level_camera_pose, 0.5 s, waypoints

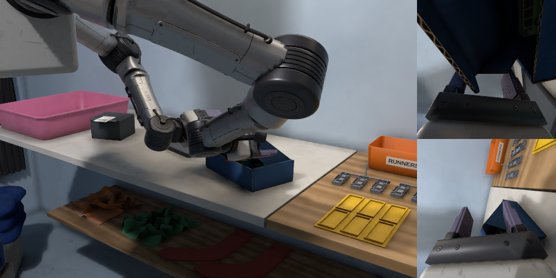R 137 290 977, 86 15 48, 10 89 -45, 61. L 16 309 1178, 85 2 52, -27 87 41, 65. Base. Camera 431, 0 28 96, 100 1 0
R534572494586515548510589455061 L504577544585502552473587541065 B500500500

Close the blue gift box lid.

R530564493553580529436560453049 L504577544585502552473587541064
